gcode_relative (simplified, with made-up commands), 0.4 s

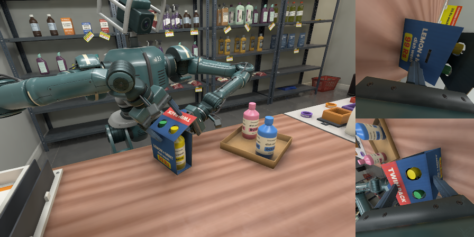R 411 -75 141, -6 57 -82, 8 -81 -57, 92. L 372 -26 59, 10 -90 -42, 4 -41 91, 0. Base. Camera 871 -322 393, -78 48 -41, 55 84 -6

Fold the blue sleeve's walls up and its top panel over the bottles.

T1 G91 G1 X-0.1 Y-4.0 Z-8.6 A-12.7 B-1.3 C0.6 S56.3
T2 G91 G1 X0.7 Y-3.2 Z1.1 A0.0 B0.0 C0.4 S0.0
